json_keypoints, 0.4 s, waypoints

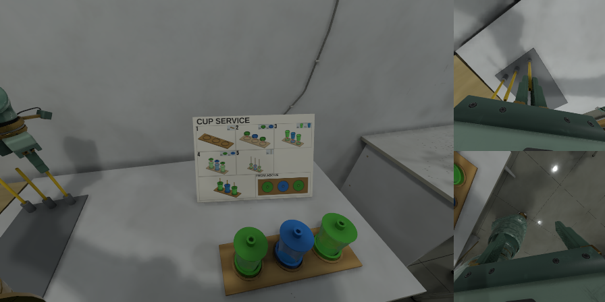R 324 -335 236, 0 -1 -100, -5 -100 1, 102. L 286 710 177, 1 -1 -100, -10 -99 1, 7. Base. Head 27 37. Camera 183 40 539, 71 36 -60, 46 -89 0
{"right": {"points": [323.2, -333.6, 355.7, 326.4, -274.4, 234.9, 320.9, -396.3, 236.6]}, "left": {"points": [285.0, 711.7, 297.3, 284.5, 696.6, 177.5, 287.3, 723.7, 177.1]}, "base": [0.0, 0.0, 0.000], "head": [0.473, 0.648]}

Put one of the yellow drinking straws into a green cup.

{"right": {"points": [323.3, -333.9, 355.6, 326.4, -274.7, 234.7, 321.0, -396.5, 236.4]}, "left": {"points": [287.2, 701.4, 342.4, 287.0, 686.7, 222.5, 289.8, 713.2, 222.2]}, "base": [0.1, -0.2, 0.000]}
